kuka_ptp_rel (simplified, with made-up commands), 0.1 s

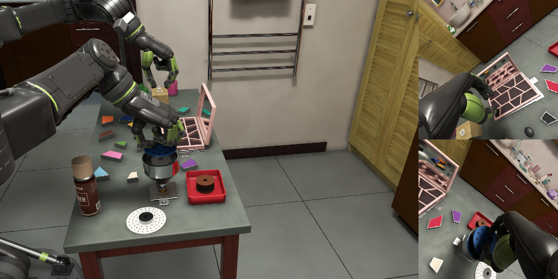R joints 89 19 -88 103 -127 82 -104, 502 18 112, 1 0 -100, 98 17 1, 6, tips 18 31 106, 18 62 108, 7 44 68, -10 41 60, -21 40 55. L joints 99 71 -91 122 64 -78 65, 463 300 159, -1 0 -100, -98 -19 1, 20, tips 15 -29 125, 24 -64 126, 6 -64 125, -10 -40 66, -21 -39 60. Torso joints 225. Base. Camera 614 -612 482, -2 88 -48, 100 2 1

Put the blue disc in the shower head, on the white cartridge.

R: PTP_REL {A1 -0.19, A2 0.14, A3 -0.15, A4 0.05, A5 -0.23, A6 -0.19, A7 0.03}
R: GRIP(3.9)
L: GRIP(19.3)
